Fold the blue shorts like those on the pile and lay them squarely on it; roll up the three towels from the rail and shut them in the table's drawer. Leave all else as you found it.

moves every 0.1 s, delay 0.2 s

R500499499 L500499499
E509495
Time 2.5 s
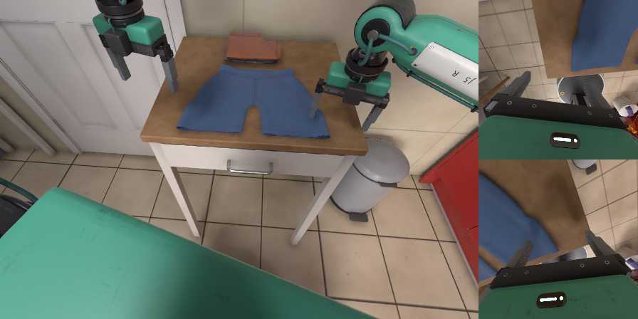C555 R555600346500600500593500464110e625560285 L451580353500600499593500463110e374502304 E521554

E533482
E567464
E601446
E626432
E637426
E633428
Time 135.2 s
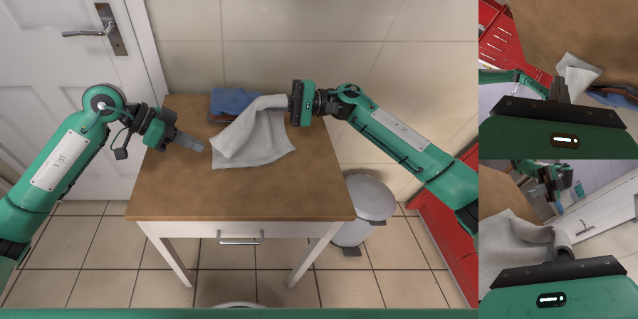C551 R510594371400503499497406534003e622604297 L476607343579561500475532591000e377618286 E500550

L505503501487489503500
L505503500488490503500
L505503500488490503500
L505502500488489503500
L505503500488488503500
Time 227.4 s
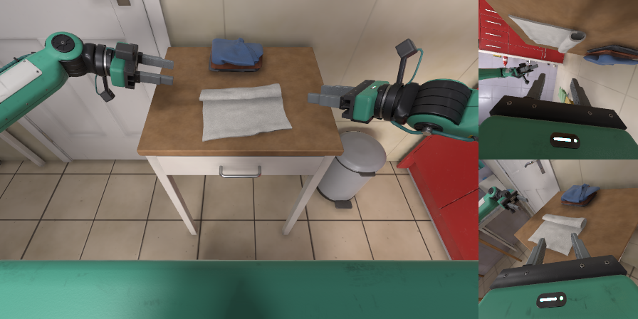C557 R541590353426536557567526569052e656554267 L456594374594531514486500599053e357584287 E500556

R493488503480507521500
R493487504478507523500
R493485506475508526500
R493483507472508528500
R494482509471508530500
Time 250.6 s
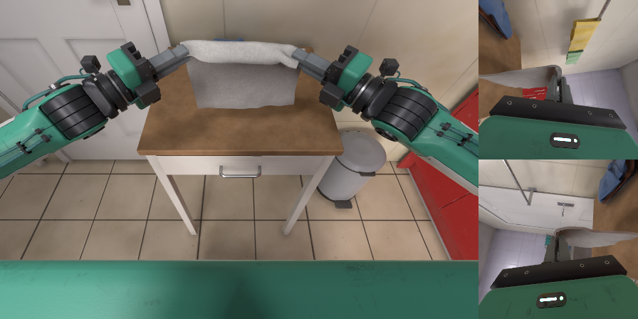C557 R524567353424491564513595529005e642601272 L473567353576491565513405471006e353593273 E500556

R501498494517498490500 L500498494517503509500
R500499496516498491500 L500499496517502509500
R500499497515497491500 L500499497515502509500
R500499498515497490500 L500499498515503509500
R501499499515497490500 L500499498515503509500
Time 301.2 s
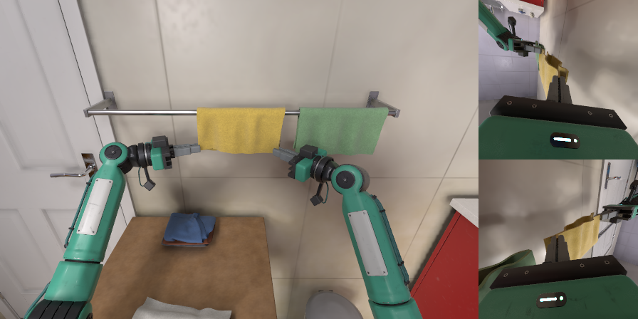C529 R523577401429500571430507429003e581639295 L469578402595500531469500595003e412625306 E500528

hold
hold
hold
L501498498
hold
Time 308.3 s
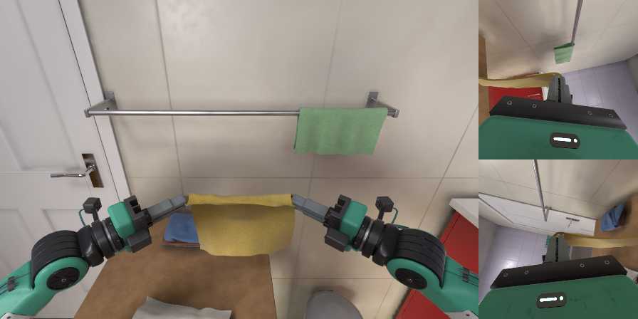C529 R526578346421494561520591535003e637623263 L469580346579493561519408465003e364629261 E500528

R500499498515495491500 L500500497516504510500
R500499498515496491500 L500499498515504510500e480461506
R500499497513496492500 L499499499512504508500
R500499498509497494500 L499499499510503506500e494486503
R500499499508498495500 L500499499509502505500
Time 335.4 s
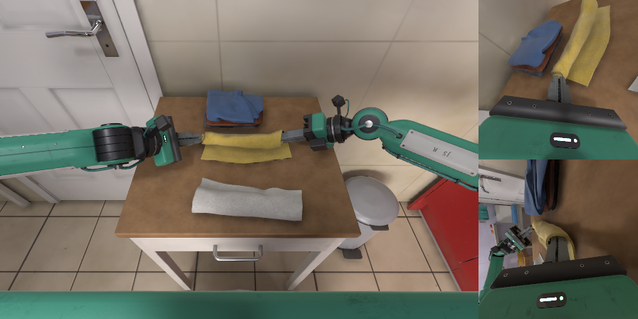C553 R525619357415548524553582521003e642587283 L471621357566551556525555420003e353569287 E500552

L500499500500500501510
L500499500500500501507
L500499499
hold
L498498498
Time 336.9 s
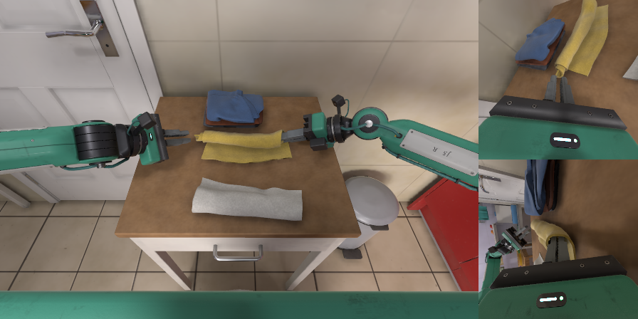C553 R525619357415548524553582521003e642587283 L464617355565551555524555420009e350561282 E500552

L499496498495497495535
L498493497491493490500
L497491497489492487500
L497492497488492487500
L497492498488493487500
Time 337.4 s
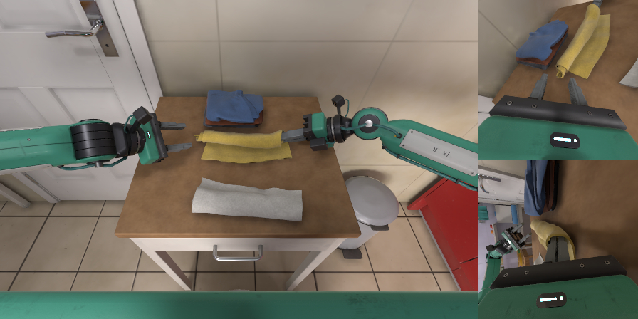C553 R525619357415548524553582521003e642587283 L463615355567550555536543417044e348562280 E500552

L498492497488494488500
L497492497488494488500
L497492498488494488500
L498492498488494488500
L498493498487495488500
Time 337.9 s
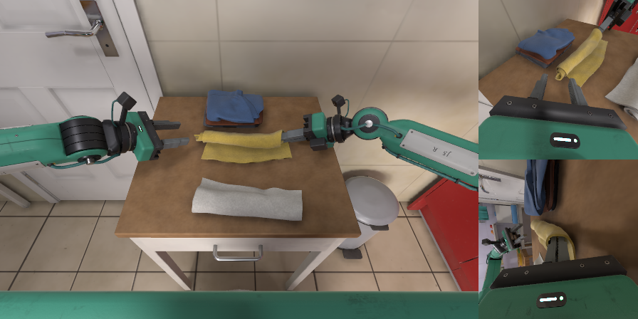C553 R525619357415548524553582521003e642587283 L462612354571546553552517416044e347561277 E500552

L498493498487495488500
L498493498487495489500
Re499501501 L499494497487496489500e502482503
L499494498487496490500
L500495499490497492500e503486504
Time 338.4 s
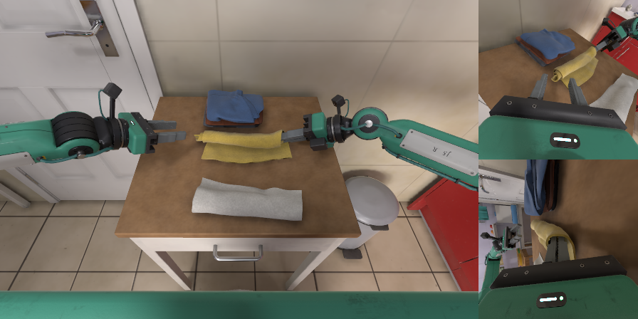C553 R525619357415548524553582521003e642587283 L460608353575543550560486421044e346558275 E500552

L500497499493498495500e501499501
L501498499495499496500e499509500
Re499500501 L504497498495499496500e498524497
L504497497495499496500e497537492
L499498498495499497500e497543488
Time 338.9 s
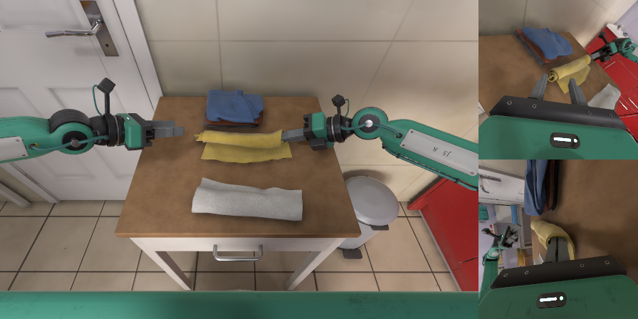C553 R525619357415548524553582521003e642587283 L461606353578541546560466428044e346557275 E500552

L497497499493498495500e499541488
L498496500491497493500e501534491
L499494500489497492500e502523495
L500494499487498491500e502512499
L500494499485498491500
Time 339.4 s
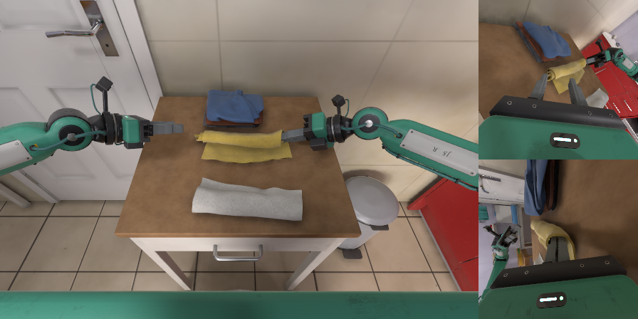C553 R525619357416548524553582521003e642587283 L460605353581540544559450437044e345575269 E500552

L500494499485498491500
L500494499485499491500
L500495499485499492500
L499496500484500493500
L500495500483500493500
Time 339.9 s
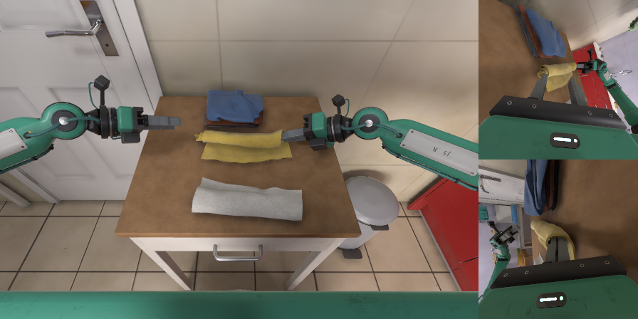C553 R525619357415548524553582521003e642587283 L459603353585537536551428454044e345576269 E500552

L500495500483500493500
L500495500484500493500
L500496500484501494500
L500496500483501495500
L500496501483501495500
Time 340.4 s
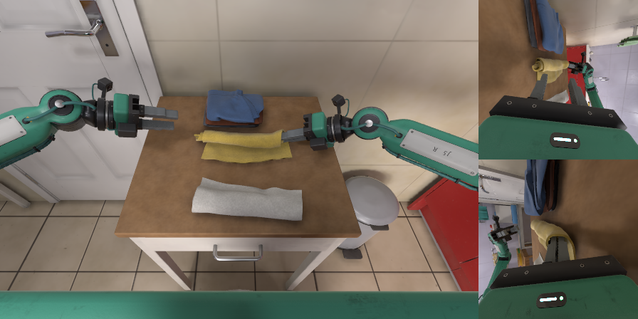C553 R525619357415548524553582521003e642587283 L459601354590535526541411479044e346578271 E500552

L500496501483501496500
L500497500486501497500
L500498500492501499500
L500499499
hold
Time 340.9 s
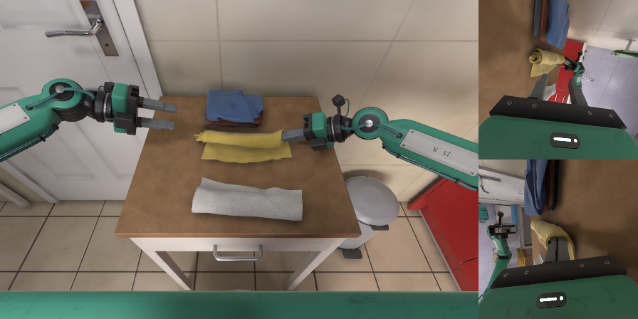C553 R525619357415548524553582521003e642587283 L459599354593534513534406505044e349579275 E500552

hold
hold
hold
L500500499
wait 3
L500499500480492497500e499492502
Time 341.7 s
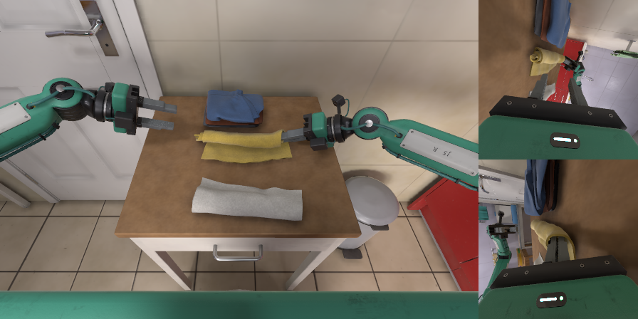C553 R525619357415548524553582521003e642587283 L459600354593535513534406505044e349579275 E500552

L500499499460485494500
L500499499451482493500
L500500499450482493500
L500499499450482493500e499487503
L500499499449482493500
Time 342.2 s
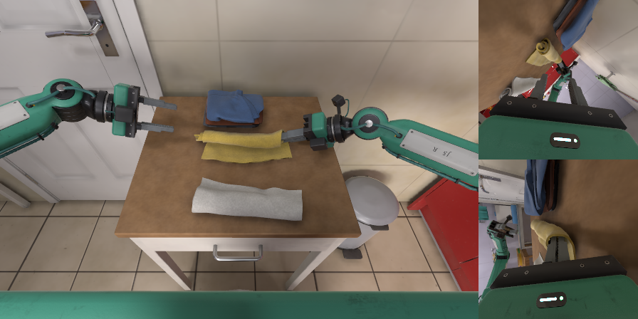C553 R525619357415548524553582521003e642587283 L459600355593534513520422560044e348576276 E500552

L500498499449482494500
L500499499450481494500
L500499499451481493500e500487503
L500499499450482493500
L500499499450482493500
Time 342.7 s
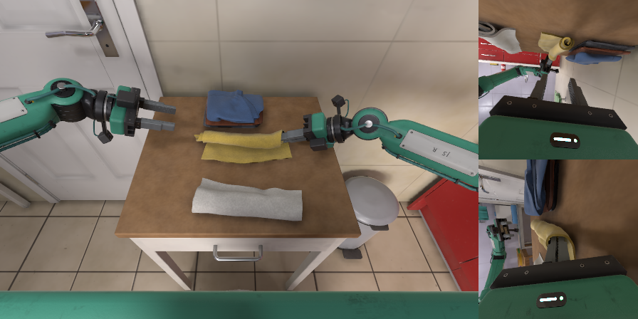C553 R525620357415548524553582521003e642587283 L459600354593534514485501599044e348569277 E500552

L501499499450482493500
L500499499450482493500e502485506
L500499499450482494500
L500499499449481494500
L501499499450482494500
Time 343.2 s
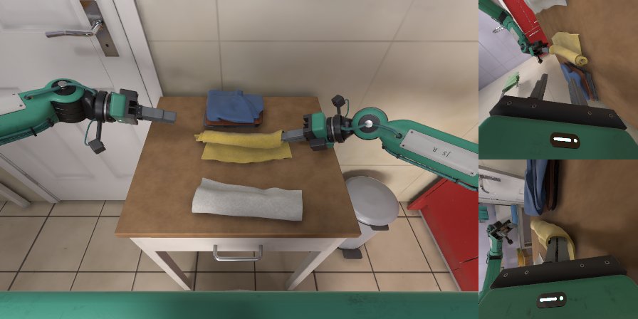C553 R525619357416548524553582521003e642587283 L459600355593534513464579550044e348562278 E500552

L500499499450482493500
L500499499450482493500e504484506
L500499499451482493500
L500499499450482494500
L500500499449482494500
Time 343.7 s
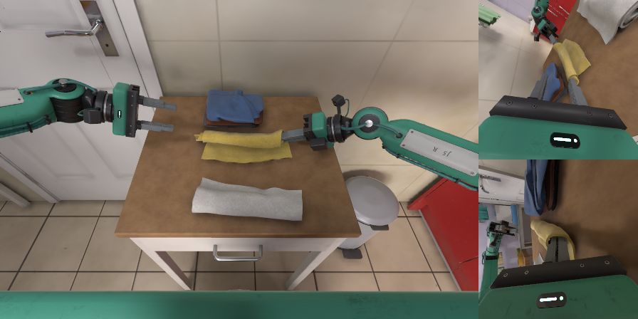C553 R525620357415548524553582521003e642588283 L459600354593534513475587457044e348555280 E500552

L500499500450482493500
L500499499450482493500e506480506
L500499499453483494500
L500498499470489497500e504491504
L500499499489496499500
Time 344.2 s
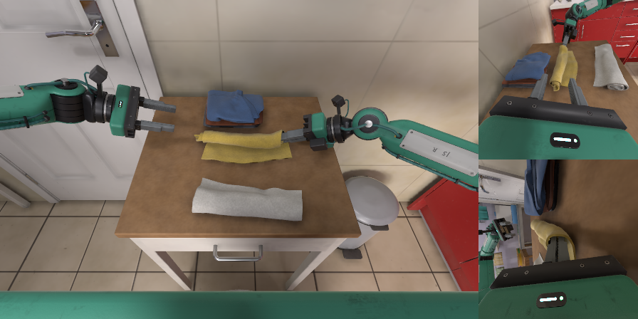C553 R525619357416548524553582521003e642587283 L459600355593534513511510401044e351543283 E500552

hold
hold
L501501500500501501492
L502505501500501503500
L503511502500502506500
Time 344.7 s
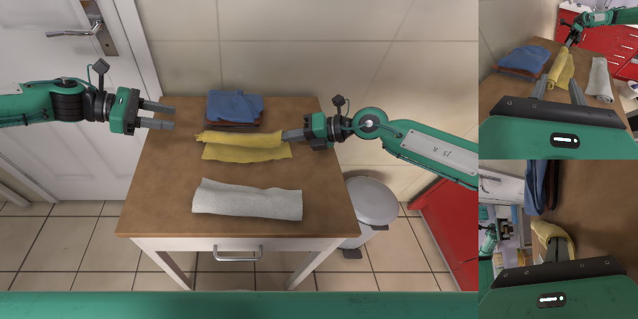C553 R525619357416548524553582521003e642587283 L459600355593534513514500401044e351543283 E500552

L504515503499503509500e510497515
L505518504499503510500
L505519505499503510500e513497518
L505519504500503509500e512498516
L505517503500502508500e513498516
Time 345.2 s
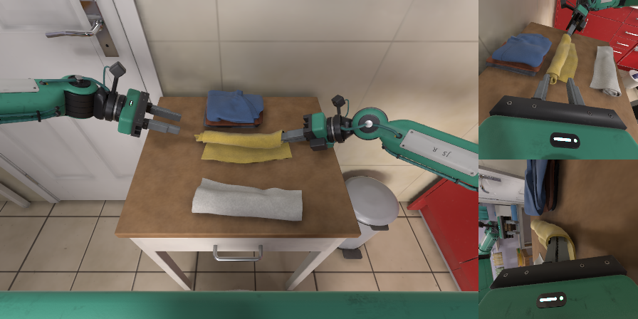C553 R525620357415548524553582521003e642587283 L461609357587548508509500400036e356541290 E500552

L504516503500501507500e513497515
L504515503500501506500e510502513
L504514502499501505500e508505511
L503512502500501504500e508503510
L502508501500501503500e506501507
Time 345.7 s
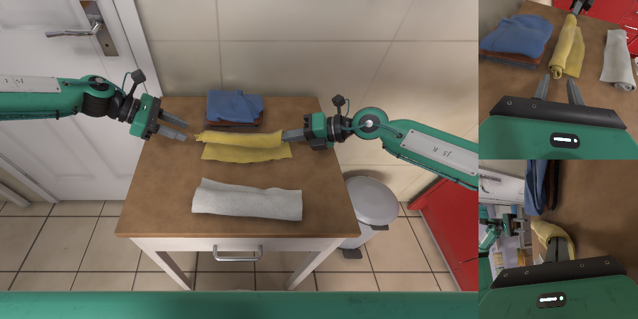C553 R525619357415548524553582521003e642587283 L463618359581558505506500400036e361541296 E500552

L501504500e503502504
hold
L500500499
hold
hold
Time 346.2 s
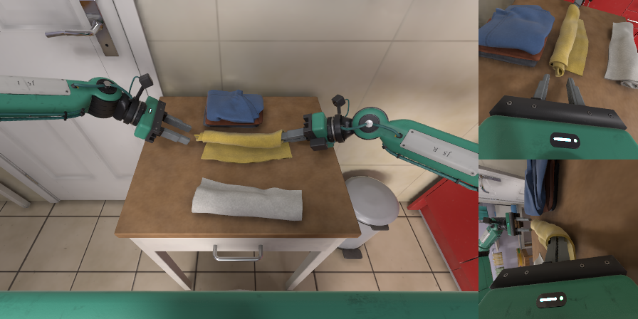C553 R525619357415548524553582521003e642587283 L464620359580560504505500400036e362542298 E500552

L502499499
L504500499
L506501500500500499500
L508501500500500498500
L509501500500501498500
L509502500501501498500
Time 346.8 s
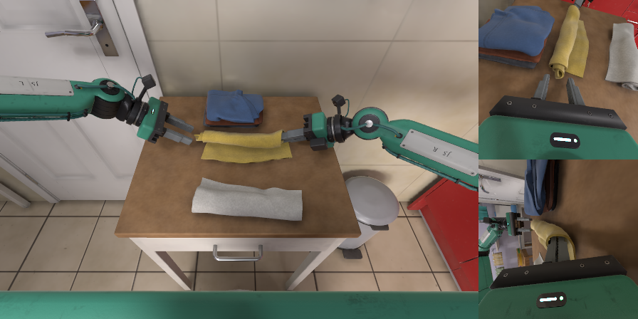C553 R525619357415548524553582521003e642587283 L466621359581559504505500400036e363543299 E500552

L509502500501501498500
L508501500500500498500
L506501500
L504500499500500499500
hold
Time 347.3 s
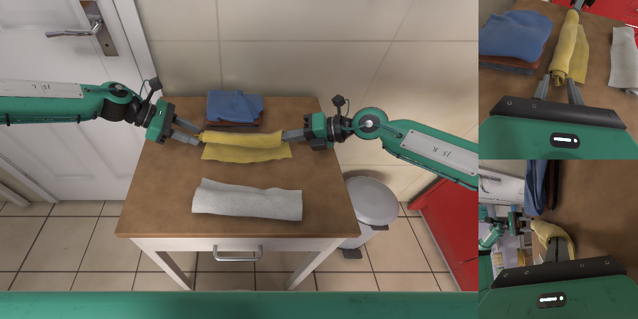C553 R525619357415548524553582521003e642587283 L470622360583556503504500400036e365546302 E500552

L501499499
hold
hold
L500499499500500500464
hold
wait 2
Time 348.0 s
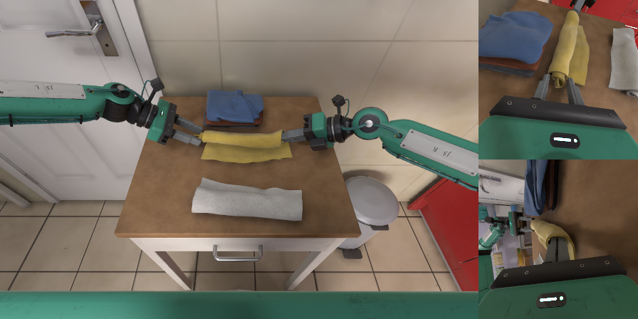C553 R525619357415548524553582521003e642587283 L471622360583556503504500400020e365546302 E500552

hold
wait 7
R500499499500500499510
R500499499500500499507
hold
hold
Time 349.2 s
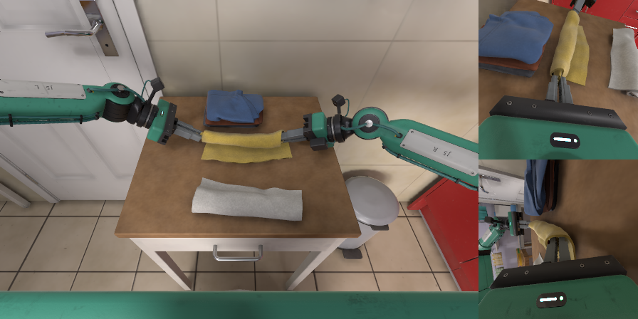C553 R525619357416549524553582521012e642587283 L471622360583556503504499400005e365546302 E500552

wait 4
R501499499
R503498498
R506498498
R509497498
R512496498
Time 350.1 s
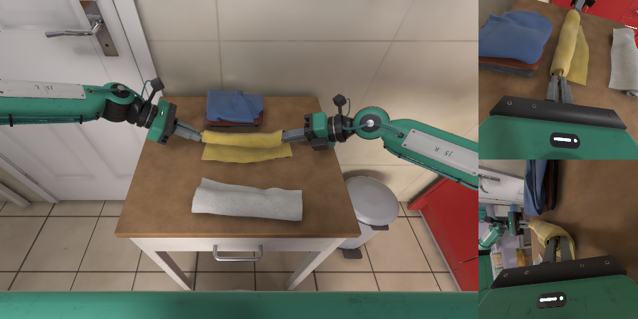C553 R526619357416549524553582521009e643586282 L471622360583556503504499400005e365546302 E500552

R514494497
R515492496
R515489496
R511490497
R505495499
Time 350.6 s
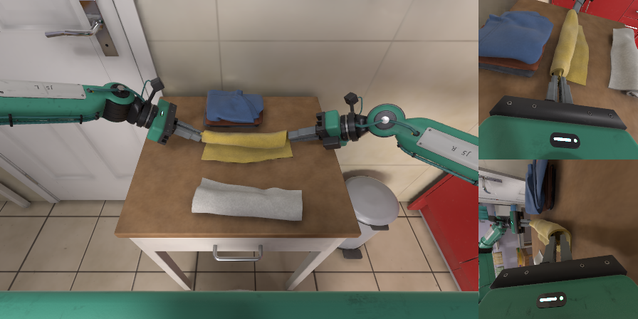C553 R533616356416549524553582521009e647584277 L471622360583556503504499400005e365546302 E500552

hold
hold
hold
R501492498495502504540
R502485498490503508540
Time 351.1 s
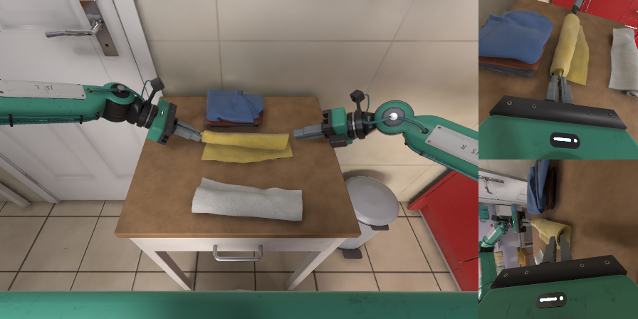C553 R535615356416549523553582521009e647583276 L471622360583556503504499400005e365546302 E500552

R503482499487503509535
R502482499486502509500e500497502
R502481499486502509500
R502482498487502508500
R502481498486502508500
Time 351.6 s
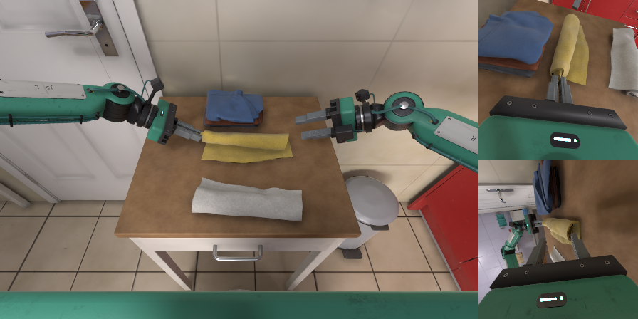C553 R536607356410540518541591499052e648582276 L471622360583556503504499400005e365546302 E500552

R501483498487501508500
R501489499492500505500
hold
hold
hold
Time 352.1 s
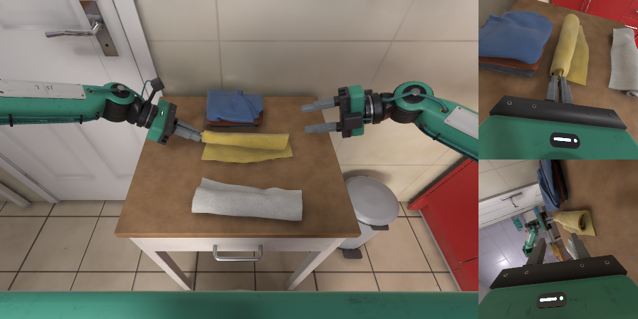C553 R537600355407534512531593482052e648582276 L471622360583556503504499400005e365546302 E500552

hold
hold
R499500499
hold
R499499499
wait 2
R500499499478508503500
R500499499457516506500
R500499499447520508500e502484504
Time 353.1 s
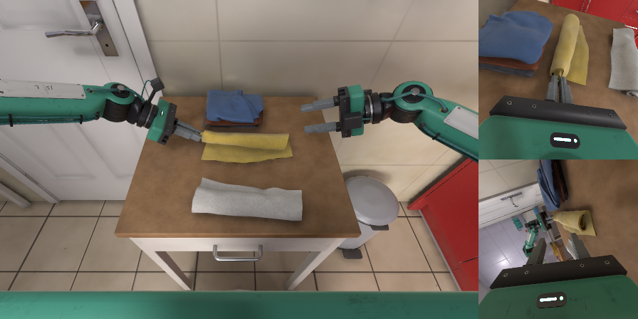C553 R537600355407534512532593482052e648582276 L471622360583556503504499400005e365546302 E500552

R499499499448520508500
R500499499447520508500
R500499499447519507500
R500499499447519508500
R500499500447520508500
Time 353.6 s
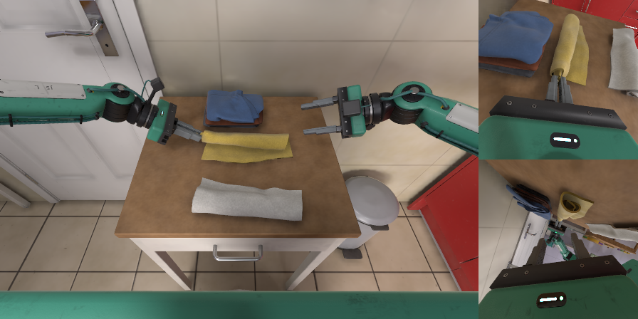C553 R537601355407534513500535406052e649574277 L471622360583556503504499400005e365546302 E500552

R500499499447520508500e500486504
R499499499447520508500
R499499499447519507500
R500499499447519507500e499484506
R500499499447519508500
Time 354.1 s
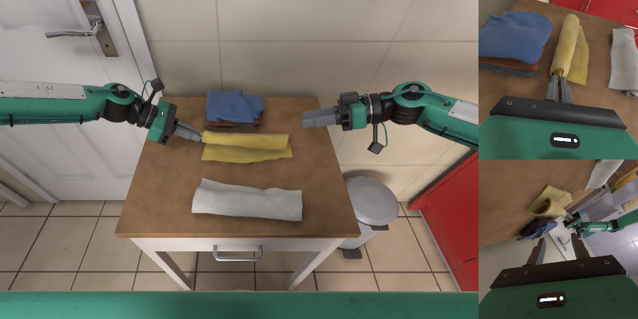C553 R537601355407534513471451418052e649569278 L471622360583556503504499400005e365546302 E500552

R500499499447520508500
R499499499447520508500
R499498499448519507500e497483507
R499499499447519508500
R500499499447519508500
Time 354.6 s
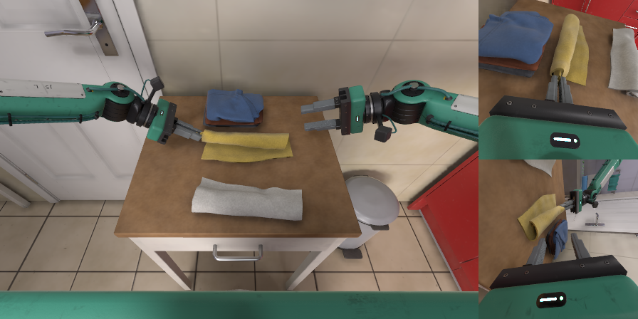C553 R537600355407534513468407517052e649559280 L471622360583556503504499400005e365546302 E500552

R500500499447519508500
R500498499447519507500e496480506
R499499499447519507500
R499499499450518507500
R500499499469511505500
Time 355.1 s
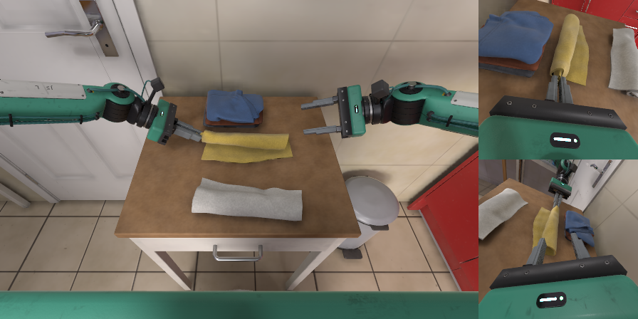C553 R537600355407534513495454589052e648553282 L471622360583556503504499400005e365546302 E500552

R500499499488504502500
hold
hold
R500502499501500498512
R500505498500500497500
